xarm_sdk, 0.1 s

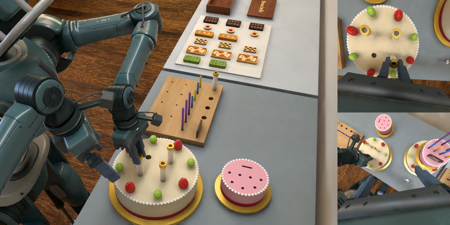R 327 -236 1250, 36 21 -91, 51 -86 0, 110. L 358 -29 1021, 20 -7 -98, -35 -94 0, 21. Base. Camera 504 -745 1822, -6 75 -66, 100 9 0
right.set_servo_cartesian([326.6, -235.9, 1250.0, 179.8, -24.6, 30.6])
right.set_gripper_position(850)
left.set_servo_cartesian([358.3, -28.6, 1021.1, -179.8, -12.4, -20.4])
left.set_gripper_position(163)
base.move(0.0, 0.0, 0.0)

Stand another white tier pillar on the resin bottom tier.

left.set_servo_cartesian([358.2, -27.6, 1015.1, -179.8, -12.4, -20.4])
left.set_gripper_position(124)
base.move(0.1, 0.0, 0.0)
